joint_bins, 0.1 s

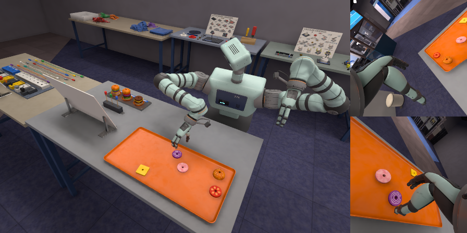R joints 112 56 -82 106 -149 112 -117, 584 -130 87, 0 -1 -100, 90 -44 0, 62, tips 12 2 105, 18 77 105, 3 77 105. L joints 123 84 -54 106 140 -128 98, 483 243 331, 0 0 -100, -100 0 0, 81, tips 13 10 103, 18 -89 104, 3 -90 105. Torso joints 138. Base. Camera 1229 124 782, -72 -33 -61, -45 89 4

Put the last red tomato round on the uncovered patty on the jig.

130 115 127 113 132 117 122 198 128 128 128 128 128 128 128 128 128 128 128 128 128 128 128 128 255 128 128 128 128 128 128 128 128 128 128 128 128 128
